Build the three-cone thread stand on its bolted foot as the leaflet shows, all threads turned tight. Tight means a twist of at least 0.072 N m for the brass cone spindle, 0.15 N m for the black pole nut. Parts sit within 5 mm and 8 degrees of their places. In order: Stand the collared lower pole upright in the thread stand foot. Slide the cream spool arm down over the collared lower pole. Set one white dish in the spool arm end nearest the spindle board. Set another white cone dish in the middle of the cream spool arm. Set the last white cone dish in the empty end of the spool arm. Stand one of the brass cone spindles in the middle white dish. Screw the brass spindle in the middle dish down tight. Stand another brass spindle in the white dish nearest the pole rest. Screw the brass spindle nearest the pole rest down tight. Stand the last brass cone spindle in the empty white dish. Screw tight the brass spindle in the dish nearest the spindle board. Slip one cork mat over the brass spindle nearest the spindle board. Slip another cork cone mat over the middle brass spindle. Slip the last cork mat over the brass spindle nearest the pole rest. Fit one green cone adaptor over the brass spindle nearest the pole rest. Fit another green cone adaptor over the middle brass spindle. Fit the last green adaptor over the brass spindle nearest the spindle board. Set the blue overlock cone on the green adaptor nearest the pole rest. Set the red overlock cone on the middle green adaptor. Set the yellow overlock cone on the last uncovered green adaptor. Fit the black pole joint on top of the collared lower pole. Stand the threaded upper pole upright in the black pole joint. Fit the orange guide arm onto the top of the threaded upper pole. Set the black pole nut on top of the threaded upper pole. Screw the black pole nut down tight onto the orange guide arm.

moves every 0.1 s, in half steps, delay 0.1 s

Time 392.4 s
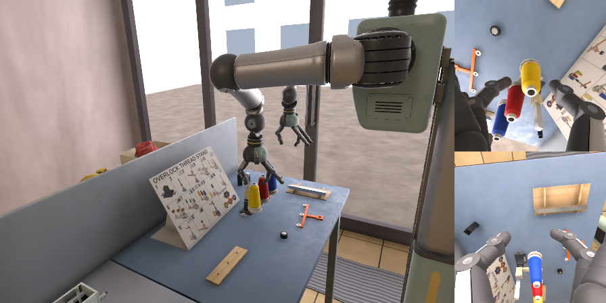C519 R569614599500600499585499448056t500462645i523602629m500536646r477603629e633506596 L521621506499600500401499512054t500537645i523400631m500465647r477403635e499515447

L503486390499524498500r500496496
L502486393499524498500
L504486392499526498500r500494495
L504484392499526498500r500494495e487480410
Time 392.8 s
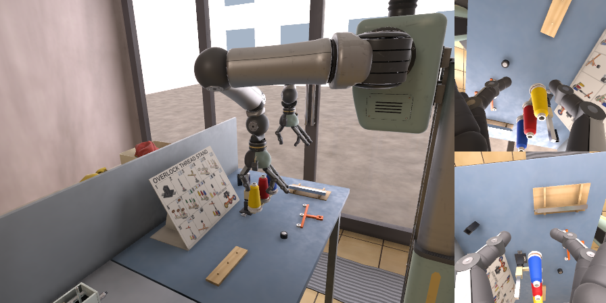C519 R569614599501600499585499448056t500462645i523602629m500536646r477603629e633506596 L521617482500600500405500531054t500537645i523398629m500465647r477403634e492511427

L504486392499526498500e493480408
L503486395500524500500e498482405
L504488411500520500500
L502490435499514498500
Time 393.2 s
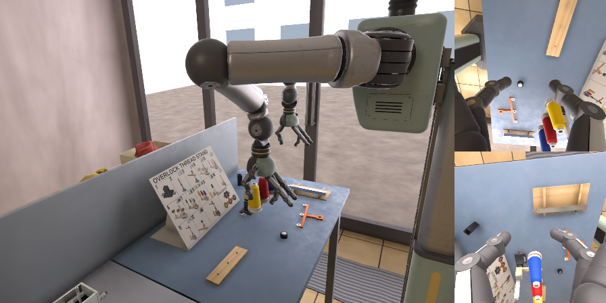C519 R569614599501600499585499448056t500462645i523602629m500536646r477603629e634506596 L522614460500600500412500548054t500537645i523398629m500465647r477398629e490507406

L502498461497508499500
hold
hold
hold
